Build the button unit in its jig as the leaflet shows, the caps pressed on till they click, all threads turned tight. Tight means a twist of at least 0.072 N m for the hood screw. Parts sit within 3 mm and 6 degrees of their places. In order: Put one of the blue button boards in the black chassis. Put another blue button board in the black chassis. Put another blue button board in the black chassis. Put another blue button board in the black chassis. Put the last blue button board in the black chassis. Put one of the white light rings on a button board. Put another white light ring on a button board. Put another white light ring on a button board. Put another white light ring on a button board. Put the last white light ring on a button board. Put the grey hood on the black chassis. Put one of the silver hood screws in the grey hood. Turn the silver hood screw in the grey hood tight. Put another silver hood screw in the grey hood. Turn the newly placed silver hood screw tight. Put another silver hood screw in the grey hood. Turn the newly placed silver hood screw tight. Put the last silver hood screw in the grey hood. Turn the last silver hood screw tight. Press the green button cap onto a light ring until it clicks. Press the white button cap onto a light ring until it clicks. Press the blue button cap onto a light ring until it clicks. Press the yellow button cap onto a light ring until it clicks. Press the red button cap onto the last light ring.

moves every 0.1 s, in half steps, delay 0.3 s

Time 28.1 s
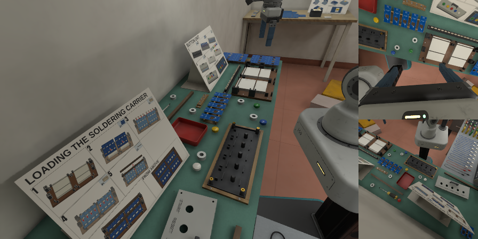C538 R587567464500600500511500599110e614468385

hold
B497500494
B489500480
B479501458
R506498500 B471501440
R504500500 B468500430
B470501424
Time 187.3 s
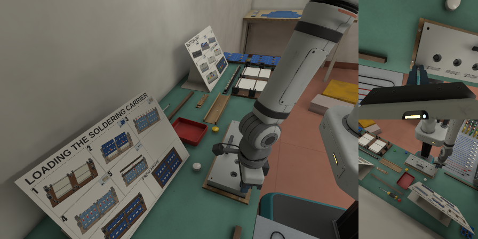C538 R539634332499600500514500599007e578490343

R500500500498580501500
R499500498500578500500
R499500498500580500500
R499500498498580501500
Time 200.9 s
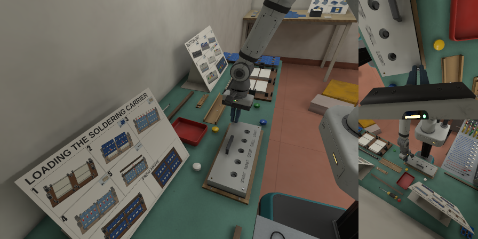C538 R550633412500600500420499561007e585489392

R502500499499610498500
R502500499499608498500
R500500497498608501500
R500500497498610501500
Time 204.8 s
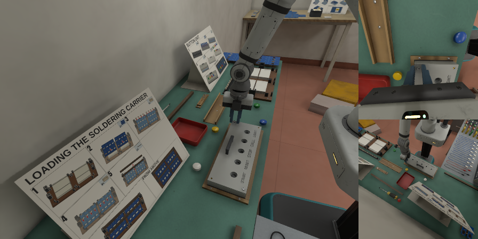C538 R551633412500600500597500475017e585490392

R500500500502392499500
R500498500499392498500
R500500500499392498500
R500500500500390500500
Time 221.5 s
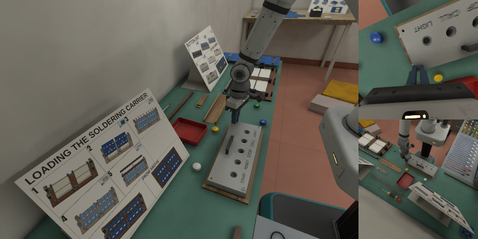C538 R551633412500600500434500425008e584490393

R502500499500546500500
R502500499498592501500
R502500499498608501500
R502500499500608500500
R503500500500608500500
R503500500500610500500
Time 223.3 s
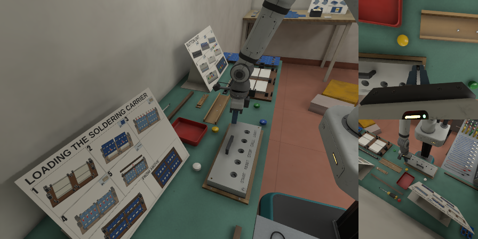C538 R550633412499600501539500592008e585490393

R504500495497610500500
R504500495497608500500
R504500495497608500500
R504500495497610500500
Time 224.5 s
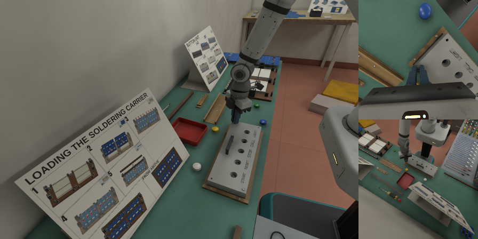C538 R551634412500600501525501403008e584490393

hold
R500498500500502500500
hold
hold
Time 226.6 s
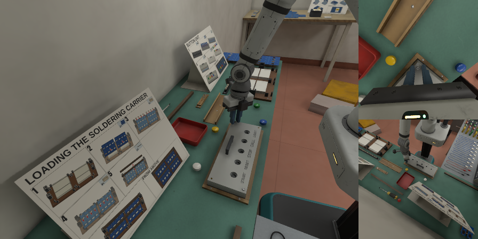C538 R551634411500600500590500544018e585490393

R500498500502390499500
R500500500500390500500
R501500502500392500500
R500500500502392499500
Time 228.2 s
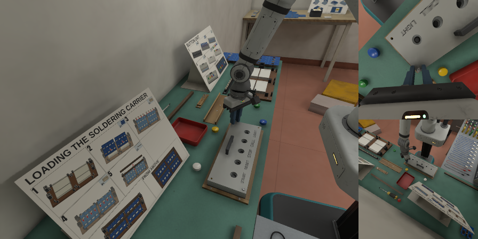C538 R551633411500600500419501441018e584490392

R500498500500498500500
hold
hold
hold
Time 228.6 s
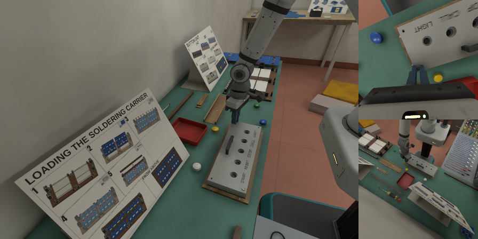C538 R551633411500600500435500424007e584490393

hold
R500500500500546500500
R500500500500592500500
R501500502500608500500
R503500500500610500500
R503500500500610500500
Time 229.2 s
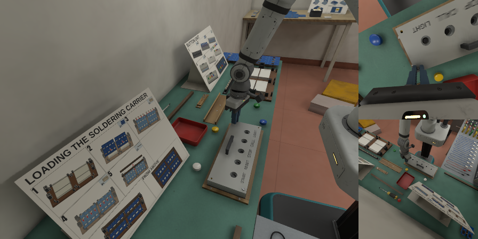C538 R551633411500600500425500434007e584490393

R503500500500610500500
R503500500500610500500
R504500499499608498500
R506500501499608498500
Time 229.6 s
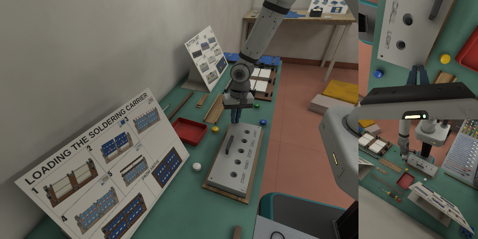C538 R551633411499600500401499511007e585490393

R507500500499610498500
R506500498499610498500
R506500498499610498500
R508500497499610498500
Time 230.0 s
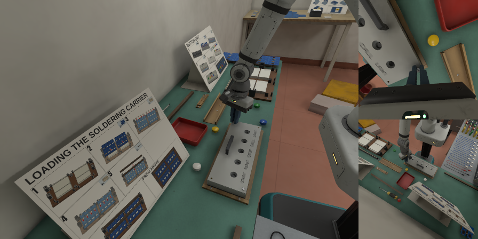C538 R550633412499600500440499580007e585490393

R508500497497608500500
R507500495497608500500
R507500495497610500500
R507500495496610498500
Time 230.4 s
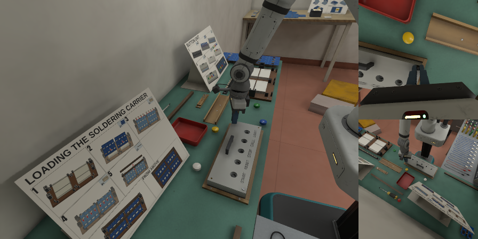C538 R550633412499600501520499598007e585490392

R505500494496610498500
R505500494497610500500
R505500494500608500500
R505500494497608500500
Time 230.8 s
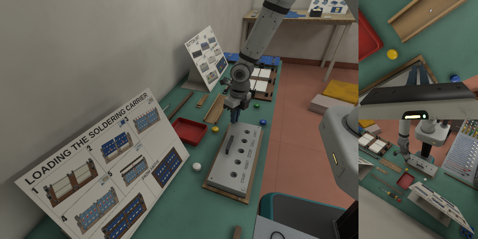C538 R550633412499600501586500552007e585490393

R504500495497610500500
R503500493497610500500
R503500493498608501500
R501500494498608501500
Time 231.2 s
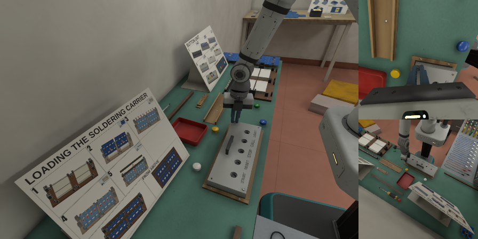C538 R551633412500600501596501472007e585490393

R501500494497610500500
R500500497497610500500
R500500497500602500510
R500500497500568500500
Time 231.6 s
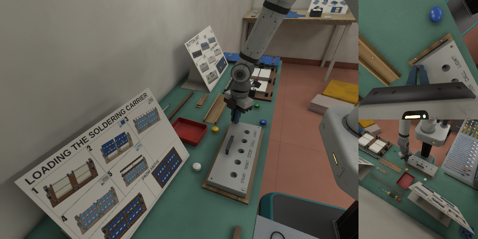C538 R551633412500600501544501410007e585490393

R500500497500532500500
R500500500
R500500500500502500500
hold
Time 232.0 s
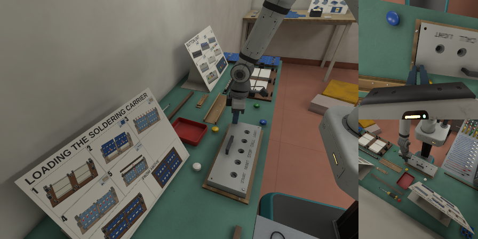C538 R551633411500600500475500403012e584490393

hold
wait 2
R500500500500454500500
R500500500500408500500
R500498500500392500500
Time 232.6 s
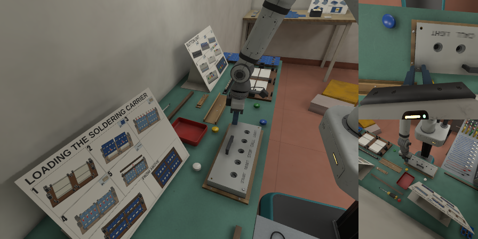C538 R551634411500600500471500404017e584490393

R500498500500390500500
R500500500500390500500
R500500500500390500500
R500500500500390500500
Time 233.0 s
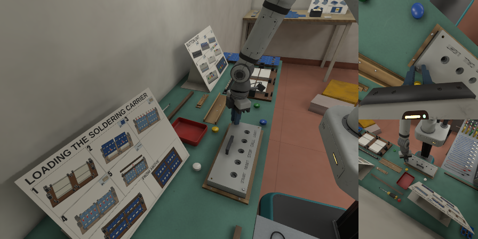C538 R551633411500600500534500406017e584490393

R500500500500390500500
R500500500500392500500
R500500500500392500500
R502498499502390499500
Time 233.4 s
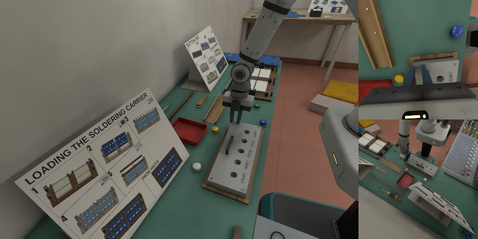C538 R551634411500600500593500463017e584490393

R502498499502390499500
R500500500500390500500
R501500502500390500500
R501500502500390500500
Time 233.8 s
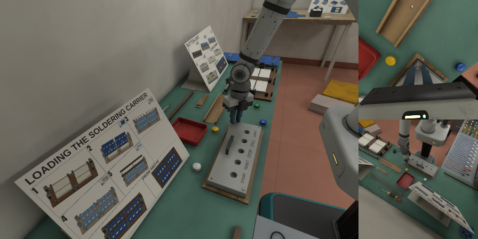C538 R551633411500600500590500543017e584490393

R500500500500390500500
R500500500502392499500
R500500500502392499500
R500498500500390500500
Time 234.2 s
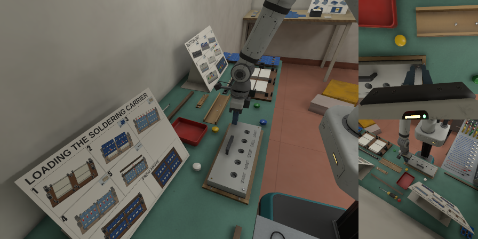C538 R551634411500600500529500596017e585490393

R500498500500390500500
R500500500500390500500
R500500500500390500500
R500500500502390499500
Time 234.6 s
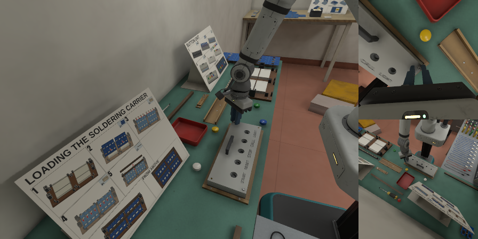C538 R551633411500600500449500586017e585490393

R500500500502390499500
R500500500500392500500
R500500500500392500500
R500498500500390500500
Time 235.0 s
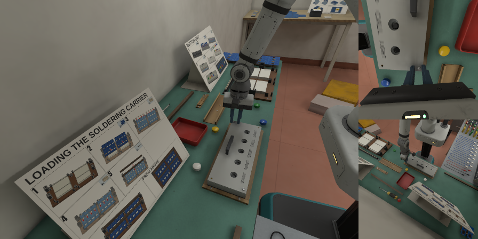C538 R551634411500600500402500520017e584490393

R500498500500396500483
R500500500500432500500
R500500500500468500500
hold
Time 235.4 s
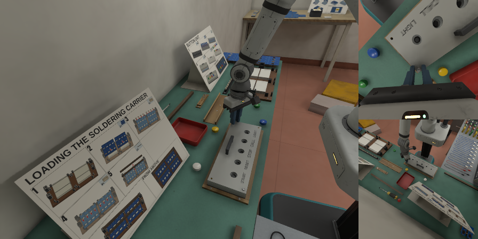C538 R551633411500600500419500442017e584490393

hold
hold
hold
hold
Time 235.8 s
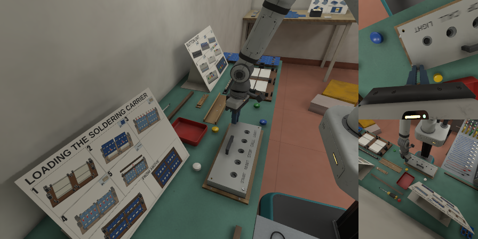C538 R551633411500600500435500424007e584490393

R500500500500546500500
R500500500500592500500
R502500499500608500500
R503500500500608500500
R503500500500608500500
R503500500500610500500
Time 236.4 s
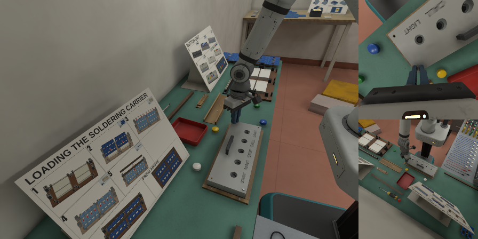C538 R551634411500600500413500451007e584490393

R504500502500610500500
R506500501500610500500
R506500501500610500500
R507500500499608498500
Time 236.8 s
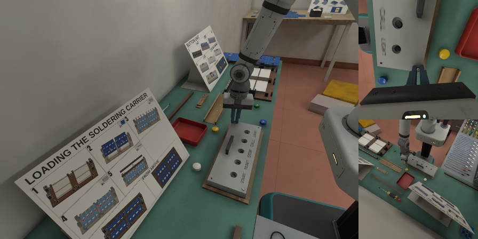C538 R550634411500600500405500530007e584490392

R507500500499608498500
R506500498499610498500
R508500497499610498500
R508500497497610500500
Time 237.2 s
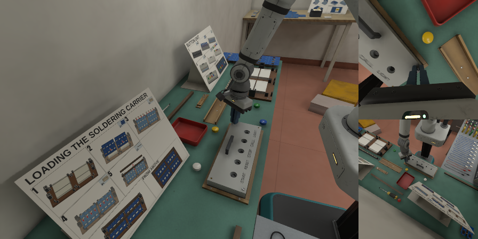C538 R550634412499600500458499591007e584490393

R507500495497610500500
R507500495499604498500
R507500495499578498500
R500500500500480500500
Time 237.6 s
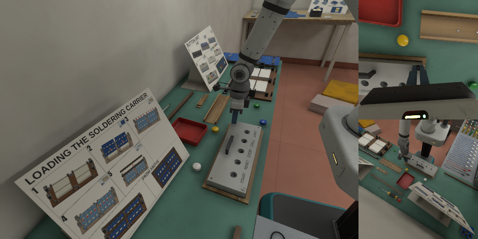C538 R550634412499600501539500592007e584490393

hold
R500500500
R500500500500498500500
hold
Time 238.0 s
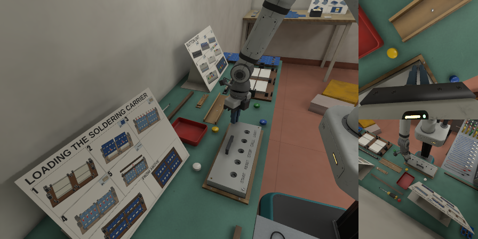C538 R550634412499600501571500571007e584490393

R500500500500506500500
R500500500500536500500
R500500500498566501500
R500500500498578501500
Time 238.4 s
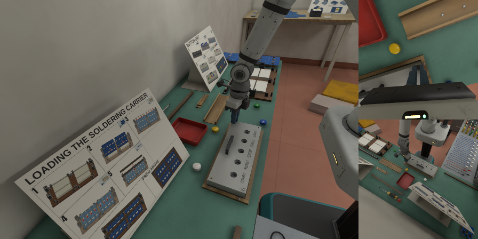C538 R550634412499600501565500576007e584490393

R500500500498580501500
R499500498498580501500
R499500498500580503500
R499500498501578502500
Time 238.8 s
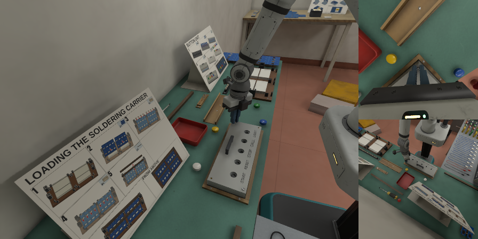C538 R550634412499600501593500537007e584490393

R499500498498578501500
R497500500498580501500
R498500501500572503500
R498500501501542502500
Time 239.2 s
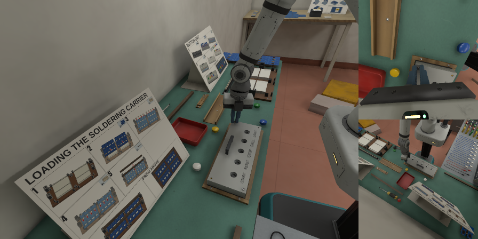C538 R551634412500600501598501479007e584490392

R498500501500514500500
hold
hold
R498500501501528502500
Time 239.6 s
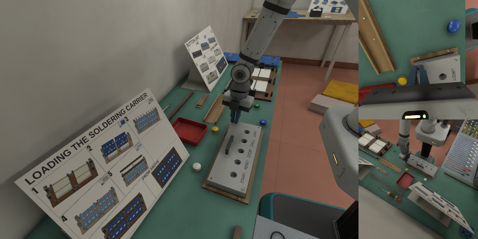C538 R551634412499600501581501441007e584490393

R498500501500550503500
R497500500500536503500
R498500501500514500500
hold
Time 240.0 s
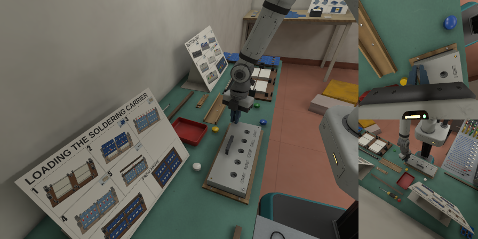C538 R551634412499600501572501430007e584490393

hold
R500500500500500500511
hold
hold
R500500500
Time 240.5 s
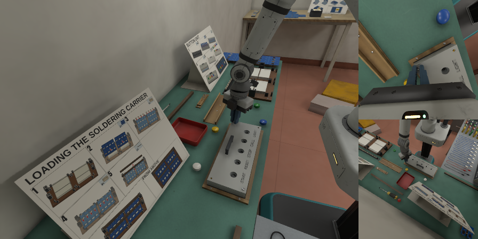C538 R551634412499600501563501423007e584490393

R500496500
R500482500
R497468507500498500500
R490470527500486500500
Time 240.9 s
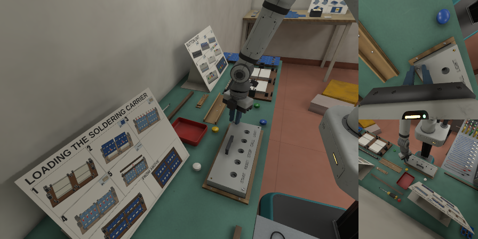C538 R550634412499600501563501423018e584490393

R480480548500474500500
R475492562500468500500
R469498568500464500500
R469500571500462500500
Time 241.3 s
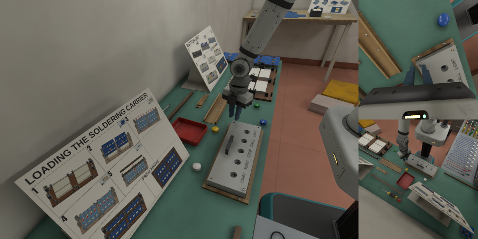C538 R549628414499600501567501426018e587487392

R470500572500462500500
R470500572500464500500
R469498571500464500500
R469500571502462499500
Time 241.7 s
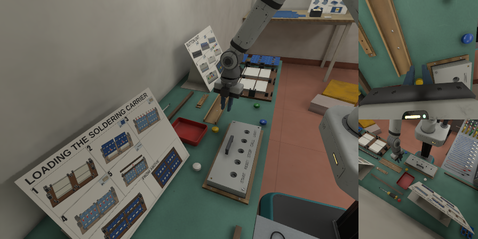C538 R543627429499600500584501446018e586491399

R470500572502462499500
R470500572500464500500
R467498572500464500500
R467498572501464502500
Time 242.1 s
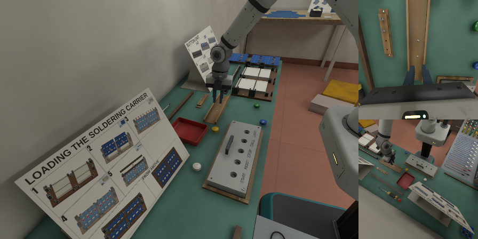C538 R536627445499600500596500472018e584498407

R469500571503464500500
R473500566502466499500
R475504559500470500500
R483514541500478500500
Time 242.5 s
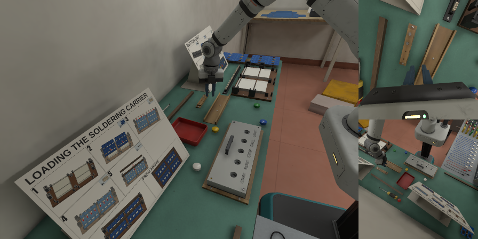C538 R529627461500600500600500499018e581506414

R488524525500486500500
R494524512
R498520504
R502512499
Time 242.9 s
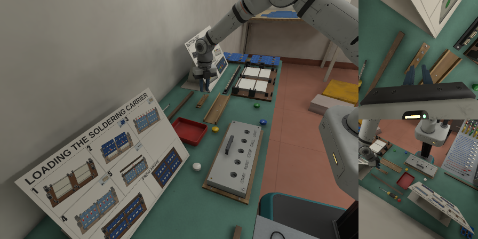C538 R524629473500600499598500521018e579516421

hold
hold
hold
hold
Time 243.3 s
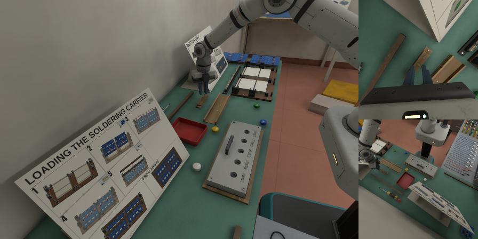C538 R523633474500600499597500524018e578520422

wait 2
R502512503
R503526505
R502528503
R500520500
R500510500
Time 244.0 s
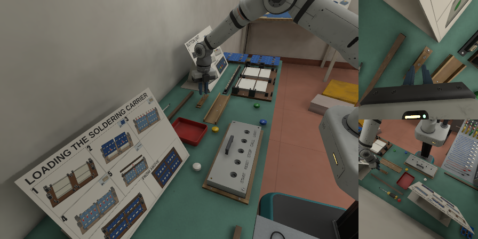C538 R523634475500600500597500524018e577520423

hold
hold
R500498500501500502482
hold
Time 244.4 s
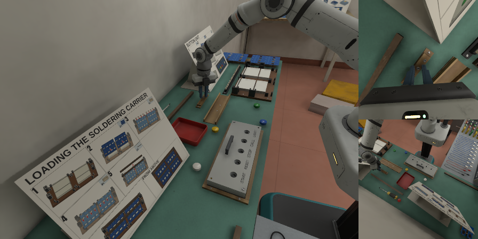C538 R524639475500600500597500524018e577523424

hold
hold
hold
hold
